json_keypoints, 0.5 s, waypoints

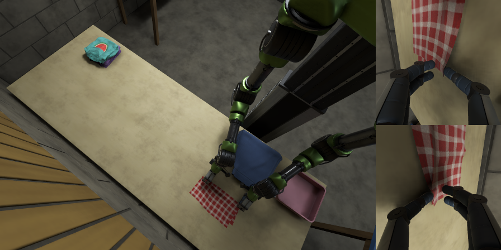R 474 -105 28, 69 2 -72, 72 2 69, 18, tips 0 -19 145, 12 15 146, -12 17 147. L 466 130 28, 70 2 -72, -72 -2 -70, 16, tips 0 19 145, 12 -14 146, -12 -15 146. Base. Camera 657 -215 1113, -32 -16 -93, -62 78 8
{"right": {"points": [390.7, -107.7, 114.3, 460.2, -105.8, 14.6, 487.4, -105.0, 40.8], "thumb": [0.0, -18.7, 145.4], "index": [11.5, 15.3, 146.2], "middle": [-11.5, 17.1, 146.5]}, "left": {"points": [382.6, 126.8, 114.0, 453.1, 129.2, 15.3, 479.2, 130.0, 40.7], "thumb": [0.0, 18.6, 145.0], "index": [11.5, -14.4, 146.0], "middle": [-11.5, -15.5, 145.9]}, "base": [0.0, 0.0, 0.000]}

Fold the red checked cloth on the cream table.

{"right": {"points": [389.2, -107.5, 119.8, 456.3, -105.5, 17.9, 488.2, -104.6, 48.5], "thumb": [0.0, -20.8, 145.6], "index": [11.5, 20.5, 146.9], "middle": [-11.5, 20.7, 146.9]}, "left": {"points": [381.9, 126.9, 119.9, 449.6, 129.1, 18.4, 481.4, 130.1, 49.3], "thumb": [0.0, 20.9, 145.4], "index": [11.5, -20.1, 146.6], "middle": [-11.5, -20.7, 147.0]}}
